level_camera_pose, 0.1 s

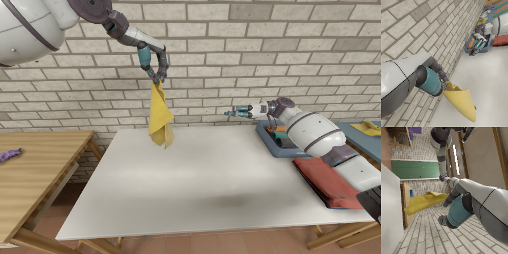R 191 356 562, -88 31 37, -48 -54 -69, 17, tips 21 32 153, 23 85 154, 8 54 93. L -122 167 505, 6 99 8, -65 10 -76, 0, tips 21 -53 151, 30 -70 154, 6 -68 152. Base. Head 0 38. Camera 1502, 0 62 79, 100 0 0
R548589390412531537452446431017t500500500i500500500m500500500 L470542376506599508435510424000t500500500i500500500m500500500 B500500500 E500500

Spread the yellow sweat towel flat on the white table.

R548589391411530535455456422017i500501500 L473536375507599509437511423000t504476489i499518492m501506497
